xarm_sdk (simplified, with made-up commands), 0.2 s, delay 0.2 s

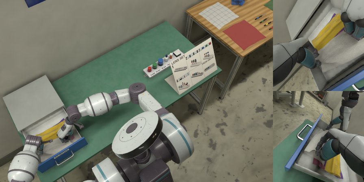R 602 276 88, -1 0 -100, 2 100 0, 0, tips 24 55 150, 30 74 153, 7 56 152. L 629 470 94, -24 24 -94, -96 10 28, 0, tips 18 -50 154, 32 -62 155, 6 -63 155. Base. Camera -260 201 1742, 46 -27 -85, -57 -82 -5
right.set_servo_cartesian([601.8, 275.7, 88.2, -179.8, -0.4, 178.9])
right.set_gripper_position(0)
right.move_thumb(23.9, 55.3, 149.8)
right.move_index(29.9, 73.7, 152.9)
right.move_middle(6.7, 55.6, 151.9)
left.set_servo_cartesian([628.7, 469.7, 93.8, 163.7, 11.6, -99.6])
left.set_gripper_position(0)
left.move_thumb(18.4, -49.6, 153.5)
left.move_index(31.5, -61.7, 154.7)
left.move_middle(6.1, -62.7, 155.3)
base.move(0.0, 0.0, 0.0)

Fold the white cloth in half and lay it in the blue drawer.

right.set_servo_cartesian([617.3, 275.9, 78.6, -179.9, -0.4, 178.9])
right.move_thumb(23.4, 60.6, 147.8)
right.move_index(29.6, 68.1, 151.0)
right.move_middle(6.8, 54.4, 151.2)
left.set_servo_cartesian([644.6, 469.9, 85.3, 160.8, 10.2, -100.1])
left.set_gripper_position(1)
left.move_thumb(23.6, -71.5, 145.7)
left.move_index(29.1, -47.4, 148.5)
left.move_middle(6.7, -55.6, 151.9)
base.move(0.1, -0.2, 0.0)
